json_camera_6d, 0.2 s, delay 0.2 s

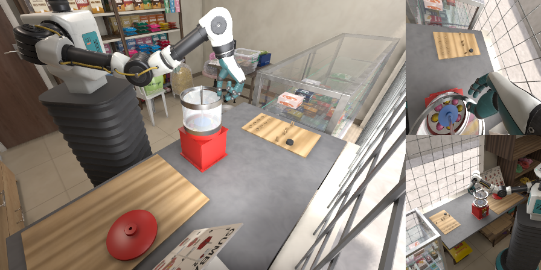R 75 -145 653, -34 72 60, 94 30 17, 16, tips 15 31 124, 24 62 125, 6 63 125, -10 40 66, -22 39 59. Base. Camera 584, -3 -79 -61
{"arm": {"position": [0.075, -0.145, 0.653], "rotation": [0.056, -0.621, 0.782, 0.939, 0.300, 0.171], "gripper": 0.016, "thumb": [0.015, 0.031, 0.124], "index": [0.024, 0.062, 0.125], "middle": [0.006, 0.063, 0.125], "ring": [-0.010, 0.040, 0.066], "little": [-0.022, 0.039, 0.059]}, "base": [0.000, 0.000, 0.000]}

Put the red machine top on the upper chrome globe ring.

{"arm": {"position": [0.074, -0.163, 0.639], "rotation": [0.056, -0.621, 0.782, 0.939, 0.299, 0.170], "gripper": 0.016, "thumb": [0.015, 0.031, 0.124], "index": [0.025, 0.062, 0.125], "middle": [0.006, 0.062, 0.125], "ring": [-0.010, 0.040, 0.065], "little": [-0.021, 0.039, 0.060]}, "base": [0.000, 0.000, 0.000]}
